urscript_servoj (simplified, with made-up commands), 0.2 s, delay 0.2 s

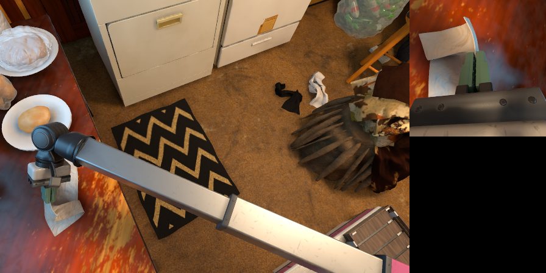R joints -129 93 390 389 49 -101 35, -986 910 856, -47 -60 -65, -82 3 57, 2. Camera -736 585 1641, 29 34 -90, 87 -48 10
servoj([-2.2594, 1.6146, 0.390, 0.389, 0.8622, -1.7600, 0.6115])
rq_move(250)

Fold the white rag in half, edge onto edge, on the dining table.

servoj([-2.2587, 1.5916, 0.390, 0.389, 0.8624, -1.6659, 0.7749])
rq_move(255)
